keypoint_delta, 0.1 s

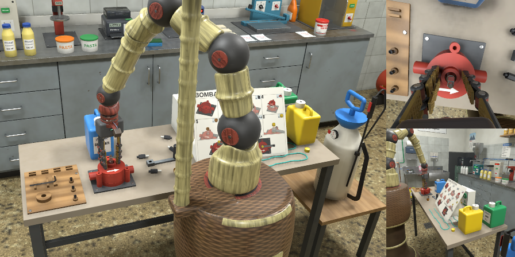R -260 928 1344, -1 100 0, 85 1 53, 45. Base. Camera 1012, 3 50 87, 100 -6 0

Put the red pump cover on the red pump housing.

R500500500497501497505501502 B500500500
